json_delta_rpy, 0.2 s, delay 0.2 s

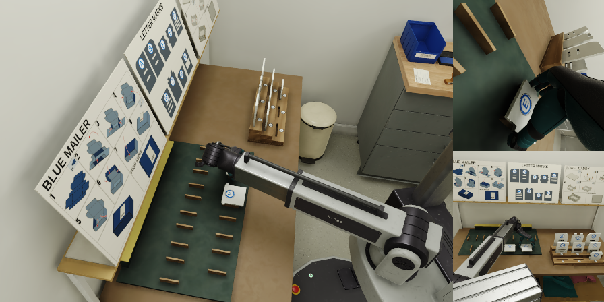R 445 -499 34, -39 15 -91, -35 -94 0, 93, tips 14 -8 121, 21 102 119, 4 99 123, -12 98 119, -28 98 101. Base. Camera 676 371 1139, -14 -65 -75, -98 18 3

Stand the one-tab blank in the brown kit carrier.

{"arm": {"grip": 0.83, "thumb": {"thumb_x": -0.5, "thumb_y": 8.6, "thumb_z": 1.1}, "index": {"index_x": 0.0, "index_y": -3.3, "index_z": 1.7}, "middle": {"middle_x": 0.0, "middle_y": -3.2, "middle_z": 0.0}, "ring": {"ring_x": 0.1, "ring_y": -1.0, "ring_z": -0.1}, "little": {"little_x": 0.1, "little_y": -1.0, "little_z": 0.6}}}
